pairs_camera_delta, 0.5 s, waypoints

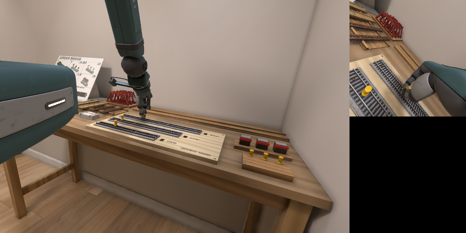R -132 -6 678, -7 94 33, 21 -31 93, 0, tips 15 37 123, 16 54 125, 7 45 63. Base. Camera 226, 8 -96 -27

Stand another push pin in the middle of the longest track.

position x=+0 y=-2 z=-1 rotation rx=-1.1 ry=-0.1 rz=+0.2 thumb thumb_x=+2 thumb_y=+7 thumb_z=-2 index index_x=+2 index_y=-9 index_z=-3 middle middle_x=+0 middle_y=+0 middle_z=+0 | base forward=+0 left=+0 turn_left=+0.0
